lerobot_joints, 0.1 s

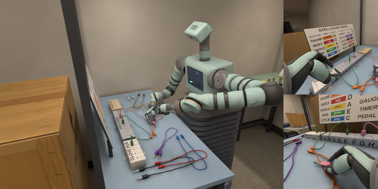R joints 11 29 -31 119 52 -55 67, 392 -27 838, -10 76 -65, 99 12 0, 2, tips 12 29 105, 13 50 106, 5 37 55. L joints 30 102 -29 124 134 -24 14, 439 243 1057, 1 -64 -77, -95 25 -21, 14, tips 13 -20 104, 13 -58 105, 5 -36 62. Torso joints 247. Base. Camera 768 1020 1535, -26 -88 -40, -95 30 -5
{"right_j1.pos": 11.3, "right_j2.pos": 28.6, "right_j3.pos": -31.1, "right_j4.pos": 119.5, "right_j5.pos": 51.7, "right_j6.pos": -55.3, "right_j7.pos": 66.8, "right_grip.pos": 2, "right_thumb_x.pos": 12.5, "right_thumb_y.pos": 28.9, "right_thumb_z.pos": 104.8, "right_index_x.pos": 13.4, "right_index_y.pos": 49.8, "right_index_z.pos": 105.8, "right_middle_x.pos": 5.3, "right_middle_y.pos": 36.6, "right_middle_z.pos": 54.6, "left_j1.pos": 29.9, "left_j2.pos": 101.8, "left_j3.pos": -28.6, "left_j4.pos": 123.9, "left_j5.pos": 133.6, "left_j6.pos": -23.8, "left_j7.pos": 14.0, "left_grip.pos": 18, "left_thumb_x.pos": 12.9, "left_thumb_y.pos": -20.4, "left_thumb_z.pos": 104.3, "left_index_x.pos": 12.8, "left_index_y.pos": -58.0, "left_index_z.pos": 105.0, "left_middle_x.pos": 5.2, "left_middle_y.pos": -36.5, "left_middle_z.pos": 62.2, "t1.pos": 247.2, "forward.pos": 0.0, "left.pos": 0.0, "turn_left.pos": 0.0}

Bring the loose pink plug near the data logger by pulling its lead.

{"right_j1.pos": 12.3, "right_j2.pos": 29.0, "right_j3.pos": -30.2, "right_j4.pos": 122.4, "right_j5.pos": 52.5, "right_j6.pos": -59.2, "right_j7.pos": 70.2, "right_grip.pos": 0, "right_thumb_x.pos": 16.6, "right_thumb_y.pos": 58.5, "right_thumb_z.pos": 90.1, "right_index_x.pos": 19.0, "right_index_y.pos": 19.8, "right_index_z.pos": 89.9, "right_middle_x.pos": 5.3, "right_middle_y.pos": 36.6, "right_middle_z.pos": 53.7, "left_j1.pos": 29.9, "left_j2.pos": 101.8, "left_j3.pos": -28.6, "left_j4.pos": 123.9, "left_j5.pos": 133.6, "left_j6.pos": -23.8, "left_j7.pos": 14.0, "left_grip.pos": 18, "left_thumb_x.pos": 13.0, "left_thumb_y.pos": -20.5, "left_thumb_z.pos": 104.3, "left_index_x.pos": 13.1, "left_index_y.pos": -58.3, "left_index_z.pos": 105.1, "left_middle_x.pos": 5.1, "left_middle_y.pos": -36.5, "left_middle_z.pos": 62.1, "t1.pos": 247.2, "forward.pos": 0.0, "left.pos": -0.2, "turn_left.pos": 0.0}
